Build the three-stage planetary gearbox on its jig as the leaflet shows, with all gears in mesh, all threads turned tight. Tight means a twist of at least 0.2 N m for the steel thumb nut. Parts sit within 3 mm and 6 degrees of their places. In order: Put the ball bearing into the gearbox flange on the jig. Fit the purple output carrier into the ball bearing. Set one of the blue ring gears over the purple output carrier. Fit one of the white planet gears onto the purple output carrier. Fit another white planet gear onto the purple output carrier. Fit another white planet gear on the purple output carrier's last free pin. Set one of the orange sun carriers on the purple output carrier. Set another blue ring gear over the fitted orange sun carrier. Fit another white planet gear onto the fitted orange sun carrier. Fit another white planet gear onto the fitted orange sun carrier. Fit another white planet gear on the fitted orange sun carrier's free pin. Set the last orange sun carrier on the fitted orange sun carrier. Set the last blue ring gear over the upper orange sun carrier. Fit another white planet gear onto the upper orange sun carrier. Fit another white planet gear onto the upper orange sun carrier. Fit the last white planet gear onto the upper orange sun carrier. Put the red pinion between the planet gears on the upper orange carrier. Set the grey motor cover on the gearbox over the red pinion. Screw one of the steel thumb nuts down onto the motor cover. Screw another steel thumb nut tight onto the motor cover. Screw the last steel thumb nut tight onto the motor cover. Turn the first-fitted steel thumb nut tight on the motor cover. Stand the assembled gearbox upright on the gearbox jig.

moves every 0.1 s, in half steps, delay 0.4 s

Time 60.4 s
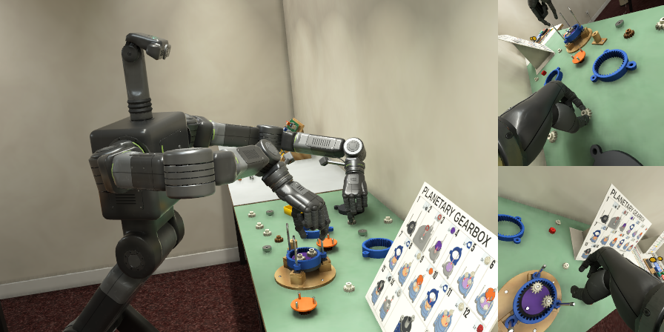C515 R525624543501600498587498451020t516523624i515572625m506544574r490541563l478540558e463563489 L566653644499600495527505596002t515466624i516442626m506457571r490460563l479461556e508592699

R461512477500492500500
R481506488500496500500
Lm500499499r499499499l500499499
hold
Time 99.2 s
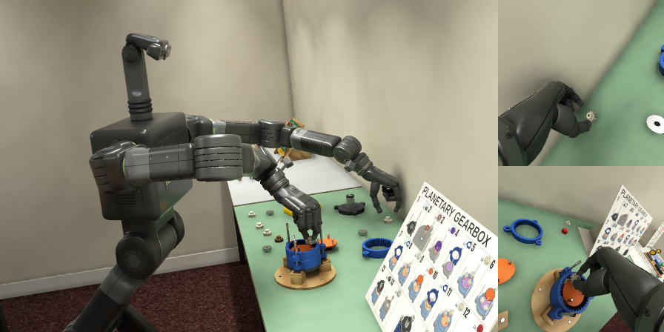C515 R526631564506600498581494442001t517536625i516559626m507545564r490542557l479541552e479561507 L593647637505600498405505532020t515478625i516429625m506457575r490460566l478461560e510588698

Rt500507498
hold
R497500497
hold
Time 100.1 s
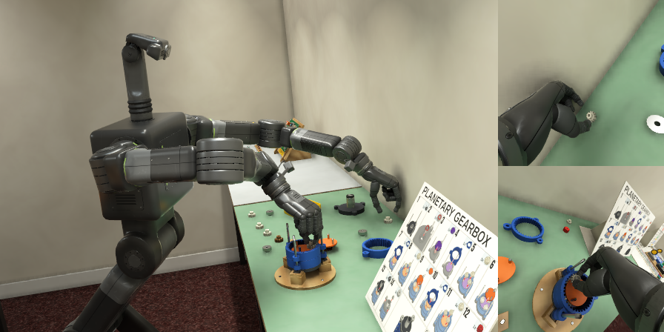C515 R526634564506600498581494442001t516536625i516559626m507545564r490542557l479541552e480563507 L593647637505600498405505532020t515478625i516429625m506457575r490460566l478461560e510588698

Rt500498500i500502500 L497512500t500495500i500504500
R497496500t500497500i499503500 L499504499t500495500i500504500
R497486500t499489500i499508500m500500502r500499502l500499502 Lt500495500i500505500
R500474497t499486499i499510499r500499504l500500503 Lt500497500i500505500
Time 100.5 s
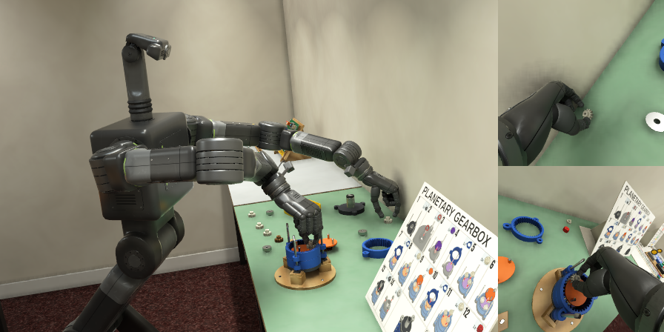C515 R526634563506600498581494442003t517535625i516561626m507545564r490542557l479541552e480563507 L593651637505600498405505532012t515471625i516433625m506457575r490460566l478461560e509590698

R507452490500502500500t499491500i500507500m500498505l500499504 Lt500501500i500505500
R517432483501506501500i500503500m500499504 Lt500497499i500503499m500500499r500500499
R532410470501510501500m500500506r500500502 Lt501492498i501506498m500500497r500500497l501500498
R544398457502512504500t500501500m500500505r500500502l500500502
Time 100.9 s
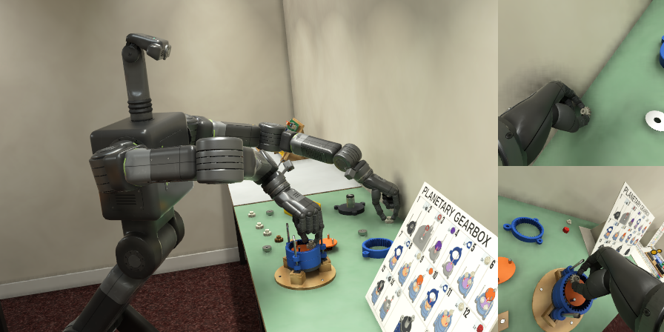C515 R526633564506600498581494442009t516531625i515564626m507545565r490542558l478541552e480562507 L593653637505600498405505532005t515466625i516437626m506457575r490460566l478461560e509591697

R553394448502514504500m500500502 Lt500492498i501506498m500500497r500500497l501500497
R557396444502514504500m500500502r500500502 Li501507498m500500497r500500497l501500497
R560398444502514504500r500500502l501500501 L499494499m500500497
R558400445503514503500 L497490500m500500497r500500497l500500498
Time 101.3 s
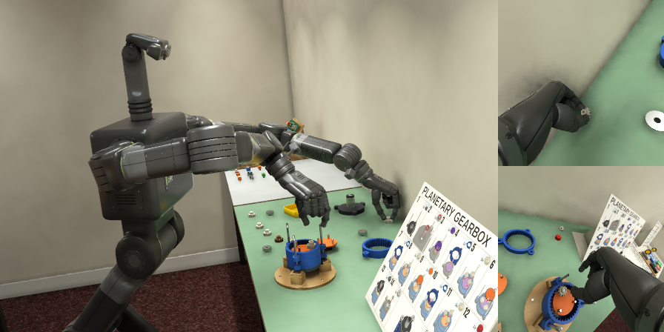C515 R531618559505600498578495438021t515522625i515571626m507544571r490541562l478540556e477556505 L593653637505600498405505532001t515465624i516440625m506456573r490460565l479461559e509591697

R551412452501512501500r500500502 L497482500m500500497r500500497l500500498
R542426460500510500500l500499501 L497480500
R529446470r500499501 L497484497m500500497r499499498l500499498
R519462480500502500500
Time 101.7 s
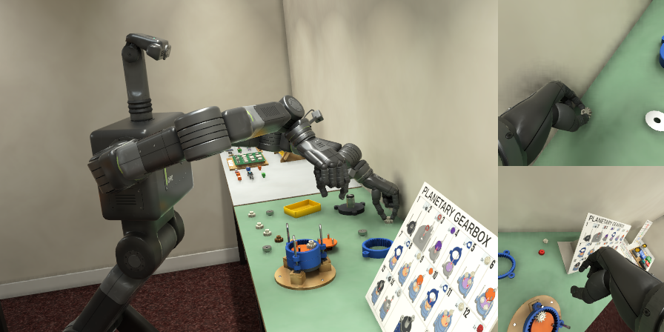C515 R543597548501600500572499430020t515522625i515571626m507543574r490541564l478540558e473547504 L593652637505600498405505532001t515464624i516440625m506456569r491460561l480461556e509591697

R508480489
R501492496 L499496499
Lm500499499r500499499l500499499
hold
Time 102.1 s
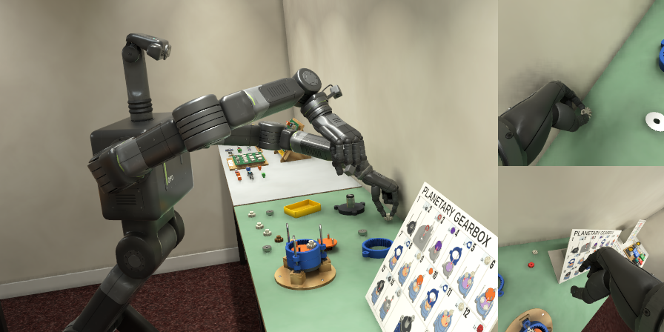C515 R551584541500600500568500426020t515522625i515571626m507544574r490540566l478539559e473542506 L593650637505600498405505532001t515464624i516440625m506456566r490459559l479460553e509590698

hold
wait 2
R497500497
hold
hold
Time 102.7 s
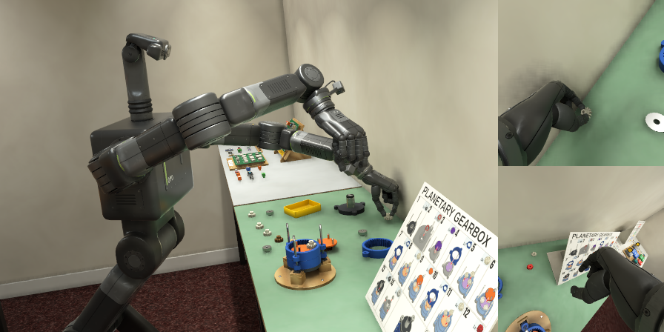C515 R552583540500600500568500426020t515522625i515571626m507544574r490540566l478539559e473541507 L593650637505600498405505532001t515464624i516440625m506455564r490458557l478459552e509589698

hold
L484492488501504499500
L470486474501510499500
L451478456500520500500
L438472443500528500500
L426468432500538500500e499484510
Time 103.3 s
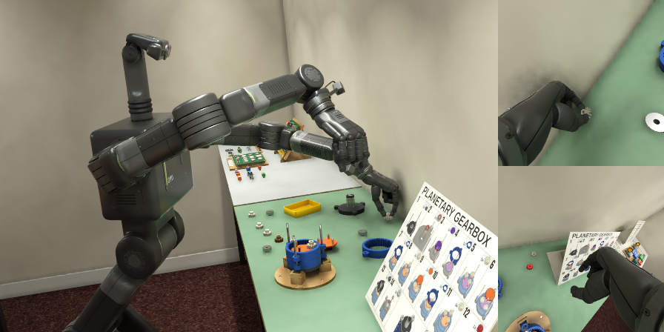C515 R552583540500600500568500426020t515522625i515571626m507544574r490540566l478539559e473541507 L593650637505600498405505532001t515464624i516440625m506455564r490458557l478459552e509589698

L421466427500546500500
L419466425500552500500
L421466427501556501500
L424466429501556501500
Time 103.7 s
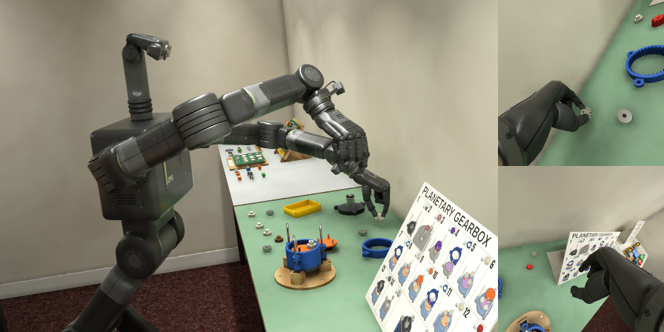C515 R552583540500600500568500426020t515522625i515571626m507544574r490540566l478539559e473541507 L583646628505600498411505546001t515464624i516440625m506455564r490458557l478459552e508589700

L424466429500558500500t502493498r500499500
L425468431500558500500
L425468431500558500500e516488471
L426468432500558500500
